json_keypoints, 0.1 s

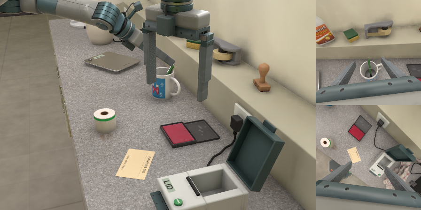R 471 -545 260, 0 0 -100, 0 -100 0, 128. L 819 -224 157, 70 -29 -65, -39 -92 -1, 98. Camera -78 -963 575, 67 58 -46, 64 -76 -1
{"right": {"points": [471.2, -545.2, 380.2, 470.9, -470.9, 260.4, 470.9, -618.9, 260.1]}, "left": {"points": [734.1, -189.1, 234.7, 795.5, -278.7, 156.6, 841.6, -169.9, 157.5]}}

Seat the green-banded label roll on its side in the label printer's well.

{"right": {"points": [470.8, -545.4, 380.0, 470.8, -471.3, 260.1, 470.7, -619.3, 260.0]}, "left": {"points": [686.4, -192.6, 262.2, 730.1, -277.3, 168.4, 782.8, -171.7, 171.9]}}
